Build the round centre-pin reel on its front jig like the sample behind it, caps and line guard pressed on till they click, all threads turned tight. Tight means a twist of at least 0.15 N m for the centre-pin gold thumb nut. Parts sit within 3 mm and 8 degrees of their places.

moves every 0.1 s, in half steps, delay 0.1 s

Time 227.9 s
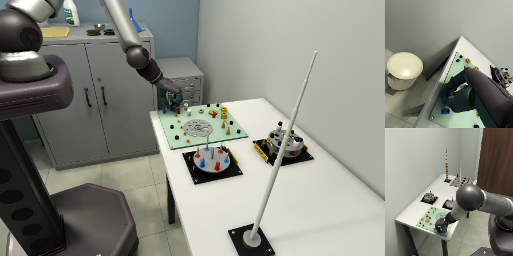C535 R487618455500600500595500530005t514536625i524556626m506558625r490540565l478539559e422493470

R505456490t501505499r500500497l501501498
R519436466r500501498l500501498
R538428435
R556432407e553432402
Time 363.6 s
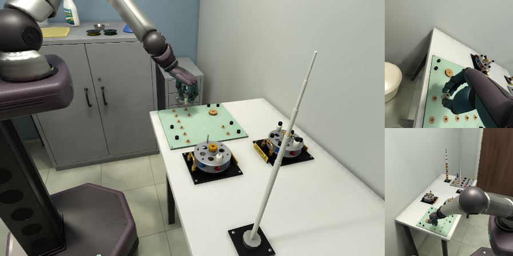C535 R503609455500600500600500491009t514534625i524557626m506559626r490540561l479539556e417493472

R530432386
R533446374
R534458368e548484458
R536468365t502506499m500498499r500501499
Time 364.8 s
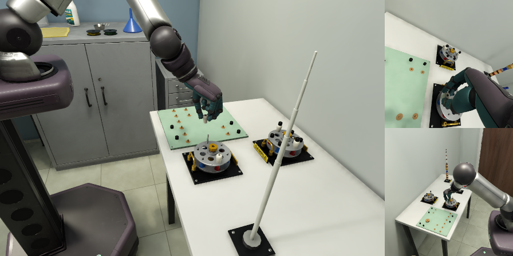C535 R519593398500600500600500492009t515534625i524557626m506559625r490541560l479540555e445486447

R507528466t501507498l500500499
R503516486500502498500t501506498
hold
R498500498
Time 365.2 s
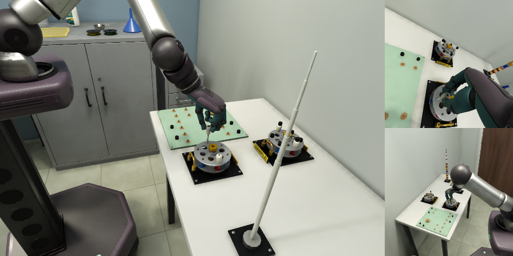C535 R521597390500600500600500491009t515534625i524557626m506559625r490541560l479540555e452490443

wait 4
R498498500
hold
hold
R498500500
R500504500
R500508500
R500510500
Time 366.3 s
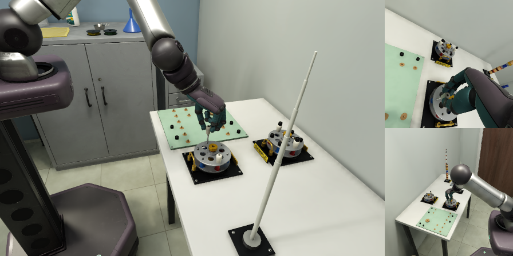C535 R521598390500600500600500491009t515534625i524557626m506559625r490541560l479540555e452490444

R498512500
R498512500
R498510500
hold
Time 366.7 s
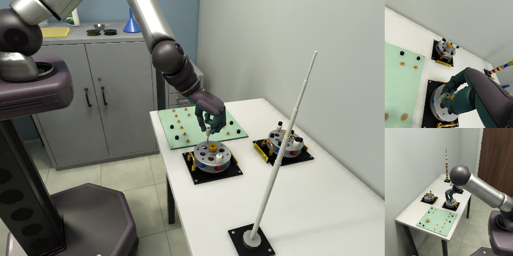C535 R521599390500600500600500491009t515534625i524557626m506559625r490541560l479540555e453492444

hold
hold
R498500498
hold
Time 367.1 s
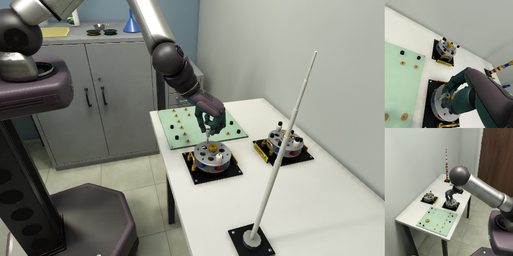C535 R521600390500600500600500491009t515534625i524557626m506559625r490541560l479540555e454492444

hold
hold
R498514500
R498526500
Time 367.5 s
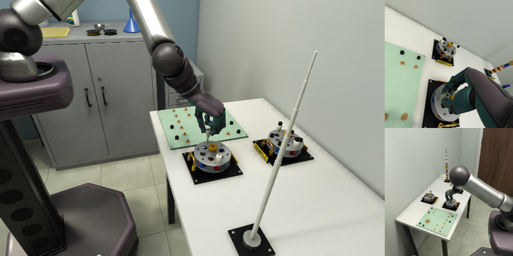C535 R521600390500600500600500491009t515534625i524557626m506559625r490541560l479540555e454493444

R498536500
R498536498t501504499i499497499m500499499
R498526498t500501500i500499500m500499500
Rt500499500i500501500m500501500
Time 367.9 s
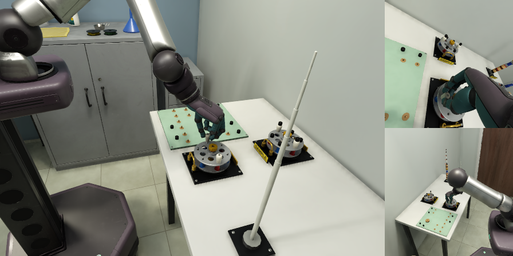C535 R521605390500600500600500491010t515534625i524557626m506559625r490541560l479540555e456496444

R498506500t500497500i500503500m500503500
Rt500495500i500505500m500505500
Rt500492500i500511499m500508500r500500502l500500502
Rt500496500i499508499m500505500l500499504
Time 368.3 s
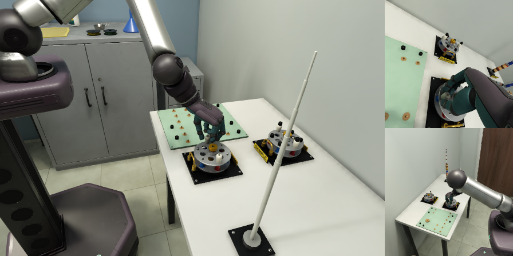C535 R521607390500600500600500491018t514529625i524561626m506563626r490541560l479540555e457498445

Ri499504500
Rr500500502
Ri500499500l501500502
R500496498t501503499i500498499m500499499r500499504
R498482500i500498500m500498500r500500502
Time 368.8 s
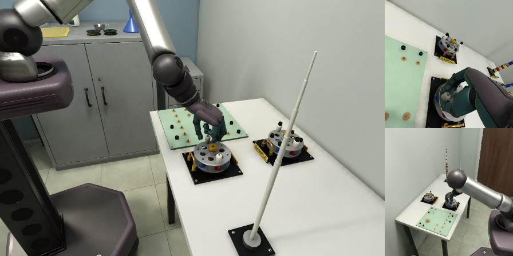C535 R521607390500600500600500491025t515527625i523567626m506567625r490541564l479539559e457498445

R494462501500498500500t500502500r500500502
R475444516500492500500i500499500
R453434530500488500500e441440513
R427446550500484500500
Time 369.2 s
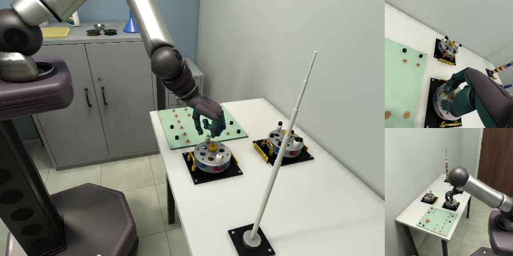C535 R519601391500600500600500493021t515529625i523565626m506565625r490541566l479539560e455494444

R410470562500480502500
R402504568500480502500
R404534566500480502500
R417564553500482500500
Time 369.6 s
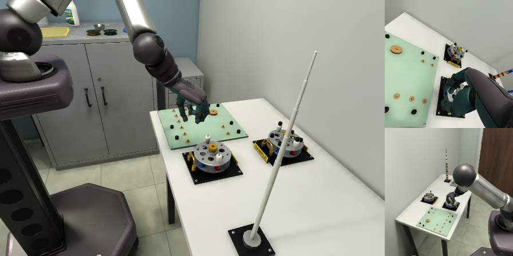C535 R506597401500600500600500503021t515529625i523565625m506565625r490541566l479539560e444486449

R436582541500486500500
R460582525500490500500
R477568512
R490544503
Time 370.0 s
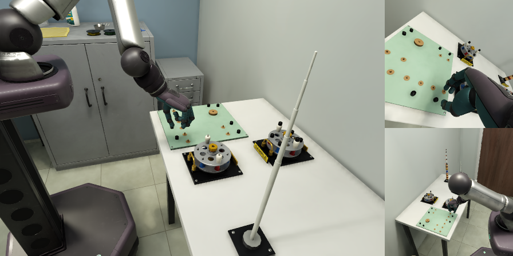C535 R497608407500600499600500510021t515529625i523565625m506565625r490541566l479539560e444493456

hold
hold
hold
hold
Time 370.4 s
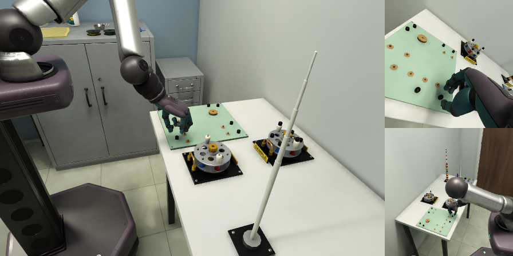C535 R496613407500600500599500511021t515529625i523565625m506565625r490541566l479539560e447499458

hold
R500514500
R500528500
R500538500
R500540498
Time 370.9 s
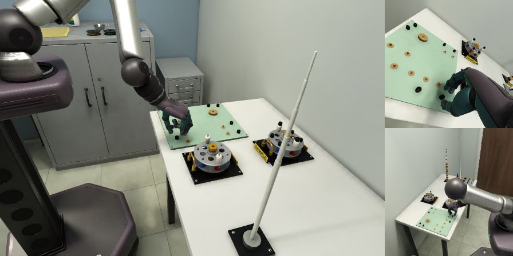C535 R496615408500600500599500511021t515529625i523565625m506565625r490541566l479539560e448501459

R498528498
hold
R498506498
Rt500506500i500495500m500495500
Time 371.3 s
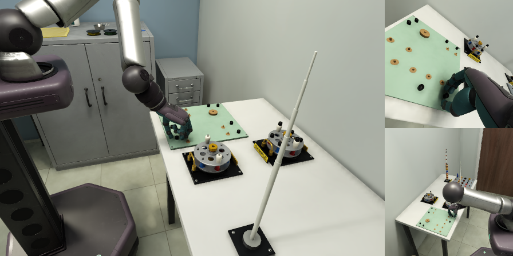C535 R496620408500600500599500511021t515529625i523565625m506565625r490541566l479539560e450506460

hold
Rt500506500i500495500m500495500
Rt500506500i500495500m500495500
Rt500506500i500495500m500495500
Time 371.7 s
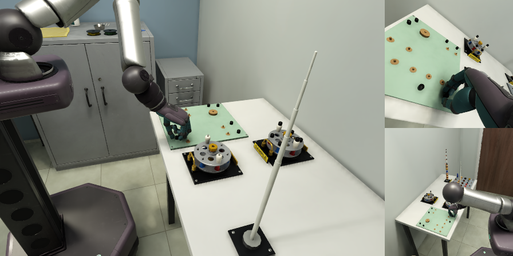C535 R496620408500600500599500511010t515534625i523559625m506559626r490541566l479539560e450506460

Rt500506500i500495500m500494500
Rt500503499i500497500m500498499
Rt501508497i500498499m500497498r500500499l500500499
R498498498t501509497r500500497l500500497
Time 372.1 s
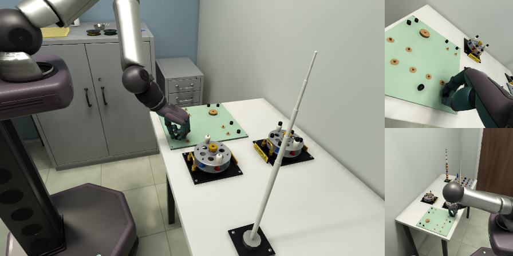C535 R496620408500600500599500511006t515536626i524556626m506557626r490541566l479539560e450506460

R500480498
R503456494502498500500i499497499m500496498r500500497l500500497
R520426484t500507498r499500497l500500498
R539408467502496500500
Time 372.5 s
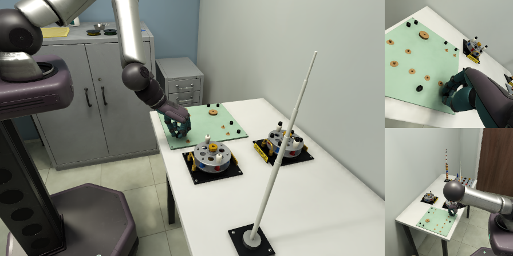C535 R496617407500600500599500511005t515537625i524557626m506557626r491541562l479539556e450504459

R565406448500494500500r500501498l500501498
R584418431500494500500
R600438418500494500500
R608454411500494500500
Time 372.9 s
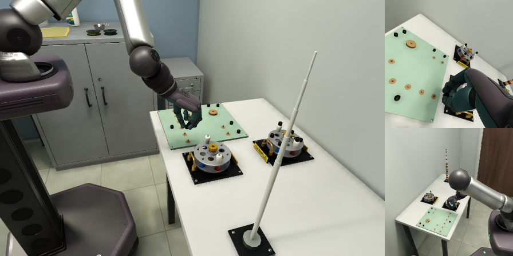C535 R504604402500600501599500514005t515537625i524557626m506557626r490541560l478540554e449493451

R612470410500492500500
R613484408500492500500e573542428
R608504411500492498500e575558428
R598524418500492498500e572568432
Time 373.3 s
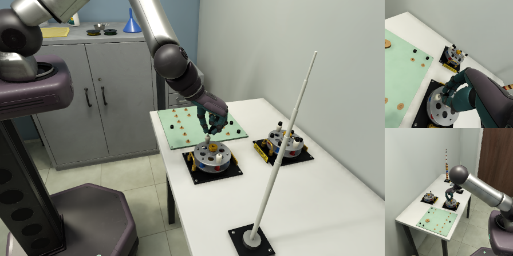C535 R524599386499600501598501518005t515537625i524557626m506557626r490541560l478540554e458495439

R569542442
R539550467
R515538487
R502522498
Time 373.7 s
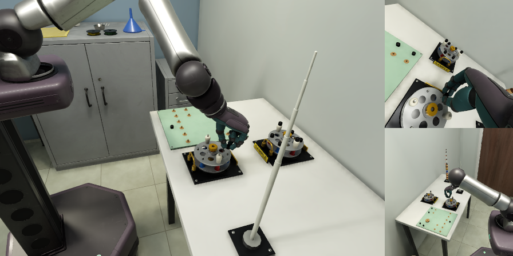C535 R535605377499600501598500521005t515537625i524557626m506557626r490541560l478540554e468504430

hold
R498502500
hold
hold
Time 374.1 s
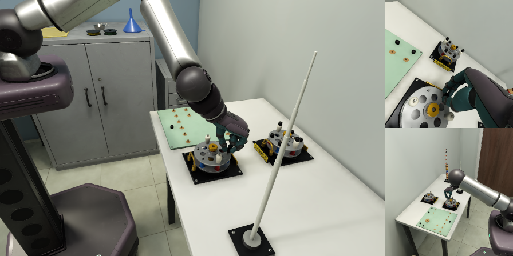C535 R535607377500600501598500521005t515537625i524557626m506557626r490541560l478540554e469506429

hold
R496502500
R494504499
R494508499
R496510500
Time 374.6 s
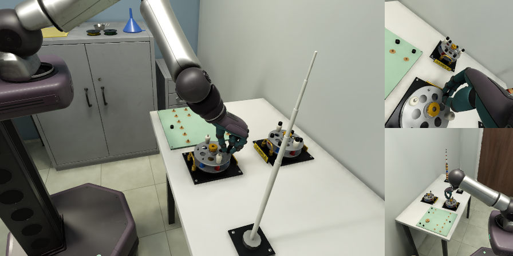C535 R535607377500600501598500521005t515537625i524557626m506557626r490541560l478540554e469506429

R498510500
R498510500
Ri499496498r500500499
R498504500
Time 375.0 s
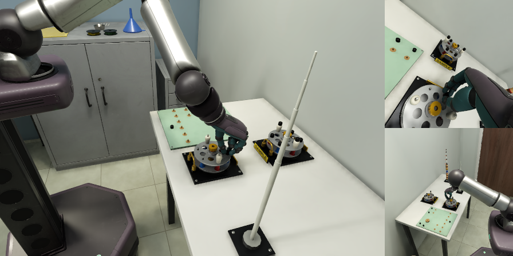C535 R535609377500600501598500521005t515537625i524557626m506557626r490541560l478540554e470507429

hold
hold
hold
Rt500503499i500498499m500498499
Rt500501500i500500501m500499500
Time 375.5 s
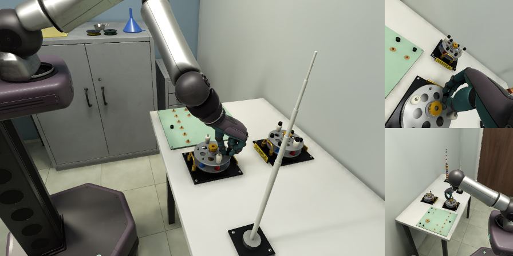C535 R535609377500600501598500521005t515537625i524556625m506557626r490541559l478540554e470508429

Rt500498500i500502500m500502500
Rt500496500i500504500m500504500
Rt500495500i500505500m500505500
Ri500504500
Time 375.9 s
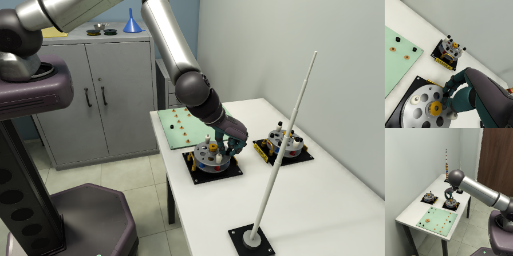C535 R535609377500600501598500521008t515535625i524558625m506559626r490541559l478540554e470508429

Ri500501500m500501500r500500502l500500502
Rr500500503l500500503
R498490500t500500499r500500504
R498478500
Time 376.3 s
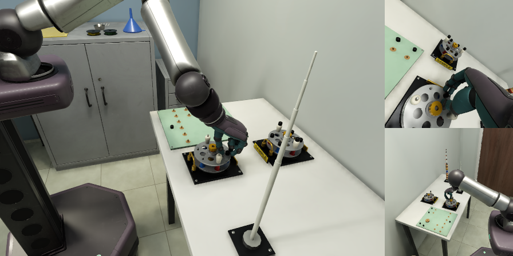C535 R535609377500600501598500521016t515531625i524562625m506562626r490541561l478540556e470508429

R498472500t500507499i500495500m500494499r500499504l501499503
R498476500t500505500
Rt500504500i500495500m500494500
Rt500504500i500495500m500495500
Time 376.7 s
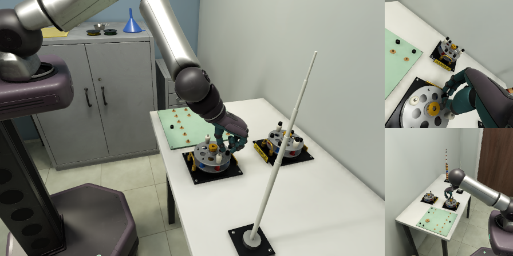C535 R535607377500600501598500521010t515534624i524559626m506559625r490541565l479539558e469506429

R500496500t500504500i500495500m500495500
Rt500504500i499495500m500495500
R500498500t500504500m500497500
R498502500t500503499i499498499m500499499
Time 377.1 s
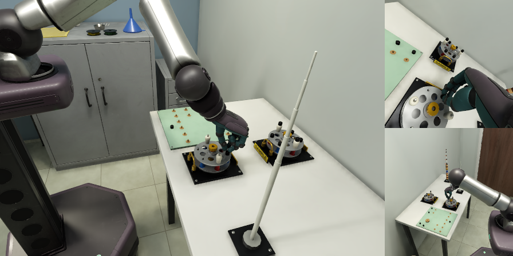C535 R535606377500600501598500521000t515539624i524553626m506553625r490540566l479539560e469505429

R498504500t500508497i499495498m500496498r500500498l500500498
R498506500t501512496i499494498m499494497r500500497l500500497
R496512498t500504499i500497499m500497499l501500497
R496522498r500500497l501500497
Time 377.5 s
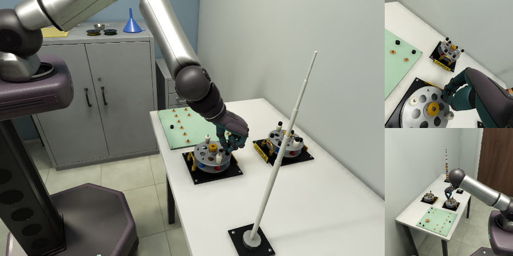C535 R535606377500600501598500521000t515542624i524550625m506550625r491540564l479539558e469505429

R494530497r500500497l500501498
R492536501t500506498i499496499r499501498e510524503
R492538501t500507498m500499500r499501498
R492538501
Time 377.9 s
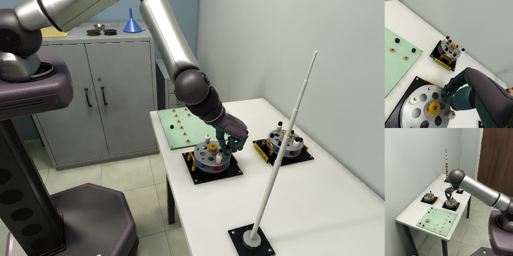C535 R535608377501600501598499521000t515541624i525550625m506548623r490540561l479540555e470507428

Rl500500499
hold
hold
R496512502
R500490504
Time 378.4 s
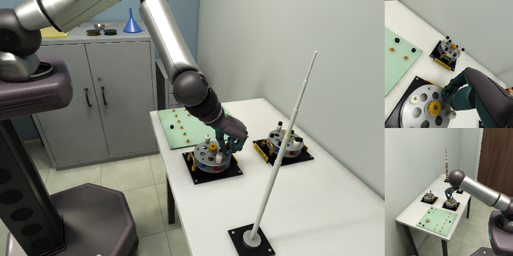C535 R535608377502600501598498521000t515541624i524549625m506547623r490541560l478540554e470508428

R503472510500502504500
R508458525500506502500
R519456556500512500500m500498499e470474550
R530466587500518500500t500506498i499498499m500498499e464482569
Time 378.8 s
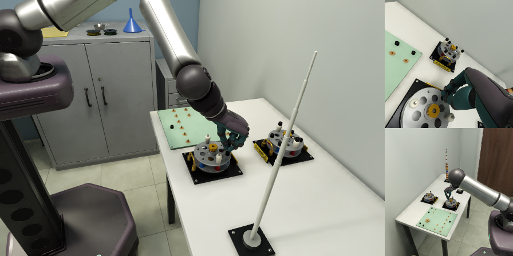C535 R535605379500600500598500519000t515542624i524550625m506549625r490541560l478540554e469505430

R542480614500522500500t500501499i500502500m500502500r500500501l501500502e461494583
R547494629498524500500t500493500i501509501m500510501r500500502l500500503e458504585
R548506635498524500500t500488500i500513500m501514500l500500503e461516583
R548518635498524500500t499488501i500512500m500512501r500500502l500500503e467528577
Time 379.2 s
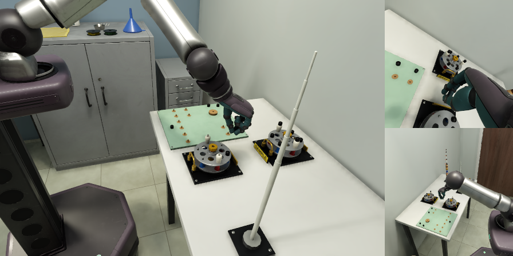C535 R541602393500600500600500510000t516541624i524553626m507552625r490541561l479540556e463503441

R547532629500522500500i499508499m499507500r500500502e474542572
R544544616500522498500t500497500i499503500r500500502
R531554585500518498500r500500502
R519554554500514498500r500500502l501499501
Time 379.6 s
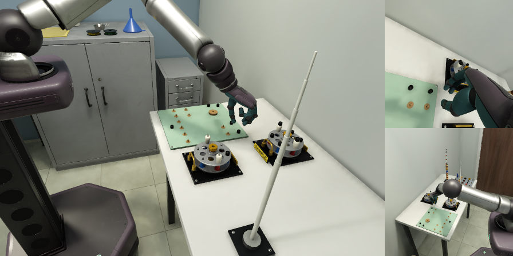C535 R549607415499600500600501496021t515529625i524565625m506565625r490541564l478540558e458508452

R508540525
R503522510r500499501
hold
hold
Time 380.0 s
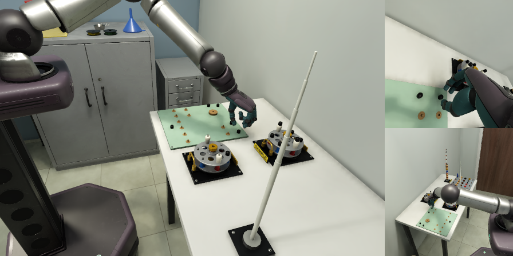C535 R551613420500600500600500491021t515529624i523565626m506565625r490540566l479539560e458514456

hold
R500514498
R500528498
R500538498
R500540500
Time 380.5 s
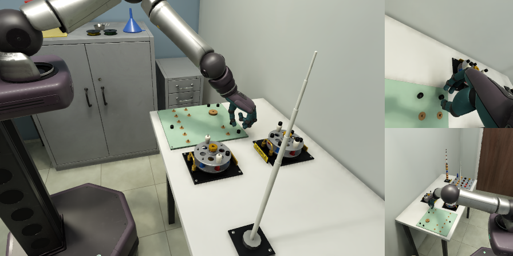C535 R551615420500600500600500491021t515529624i523565626m506565625r490540566l479539559e459515456

R498530500
R498516498
Re502512504
Rt500505500i500494500m500495500
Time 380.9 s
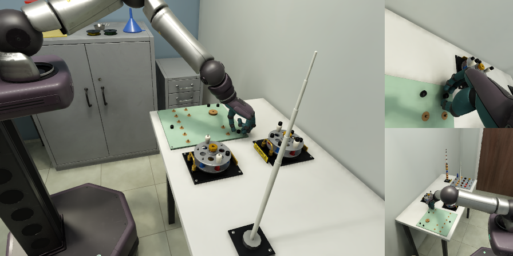C535 R551620420500600500600500492021t515529624i523565626m506565625r490540566l479539559e460518455

hold
Rt500505500i500494500m500495500
Rt500504500i500494500m500495500
Rt500504500i500494500m500495500
